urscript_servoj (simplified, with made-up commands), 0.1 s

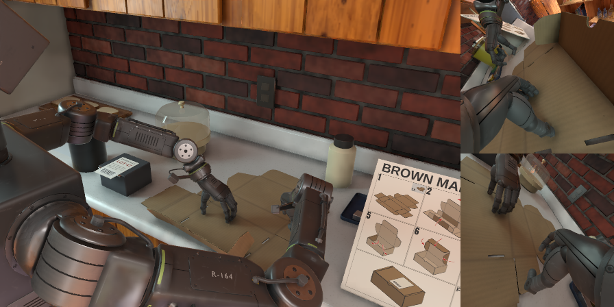R joints 57 34 -54 73 79 -55 -28, 635 -146 953, 8 10 -99, 62 77 13, 24, tips 13 14 92, 13 65 93, 5 36 62, -8 34 55, -18 33 50. L joints 81 29 -103 76 111 -40 -41, 567 46 914, 1 -1 -100, -26 97 -1, 68, tips 12 1 105, 17 -79 106, 3 -81 105, -10 -81 102, -23 -81 89. Torso joints 775. Base. Camera -91 -614 1589, 65 60 -46, 68 -74 0
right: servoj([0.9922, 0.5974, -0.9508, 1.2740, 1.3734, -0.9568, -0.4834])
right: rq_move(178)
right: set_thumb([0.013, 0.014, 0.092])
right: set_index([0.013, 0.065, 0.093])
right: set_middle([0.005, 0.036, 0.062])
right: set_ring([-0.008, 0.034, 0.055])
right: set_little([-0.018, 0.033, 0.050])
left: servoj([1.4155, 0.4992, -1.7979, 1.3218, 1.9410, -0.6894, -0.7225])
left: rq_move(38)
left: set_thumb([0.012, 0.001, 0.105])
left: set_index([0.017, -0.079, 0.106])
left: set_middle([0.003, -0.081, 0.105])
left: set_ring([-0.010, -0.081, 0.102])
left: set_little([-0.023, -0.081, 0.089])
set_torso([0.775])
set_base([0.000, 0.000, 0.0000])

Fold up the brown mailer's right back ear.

right: servoj([1.0159, 0.5396, -0.9438, 1.0998, 1.4504, -0.9871, -0.7360])
right: rq_move(165)
right: set_thumb([0.013, 0.011, 0.090])
right: set_index([0.013, 0.068, 0.091])
right: set_middle([0.005, 0.036, 0.063])
right: set_ring([-0.009, 0.034, 0.055])
left: servoj([1.3924, 0.4906, -1.7992, 1.2990, 1.9443, -0.6870, -0.7443])
left: rq_move(85)
left: set_thumb([0.013, -0.014, 0.106])
left: set_index([0.017, -0.071, 0.107])
left: set_middle([0.004, -0.076, 0.106])
set_torso([0.774])
set_base([0.000, 0.000, 0.0002])
